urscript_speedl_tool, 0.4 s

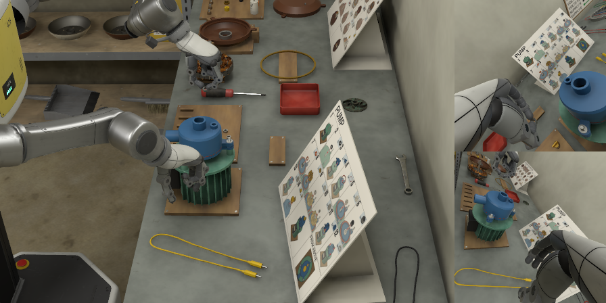R -139 1018 1252, 1 100 0, 75 0 67, 44, tips 14 21 134, 25 80 135, 6 81 135, -11 43 71. L -98 1005 1653, 2 100 3, -96 1 28, 0, tips 18 -40 122, 19 -62 124, 7 -47 70, -11 -46 63. Base. Camera 1246, -2 59 81, 100 4 0

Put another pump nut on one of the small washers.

speedl(in_tool([-0.001, -0.001, 0.001, 0.00, 0.00, 0.00]), a=5) # right
rq_move(147) # right
set_thumb([0.000, 0.000, 0.000]) # right
set_index([0.000, 0.000, 0.000]) # right
set_middle([0.000, 0.000, 0.000]) # right
set_ring([0.000, 0.000, 0.000]) # right
speedl(in_tool([0.227, -0.001, -0.027, 0.00, -0.01, 0.30]), a=5) # left
rq_move(255) # left
set_thumb([0.000, 0.000, 0.000]) # left
set_index([0.000, 0.000, 0.000]) # left
set_middle([0.000, 0.000, 0.008]) # left
set_ring([0.000, 0.001, 0.003]) # left
set_base([0.000, 0.000, 0.000])
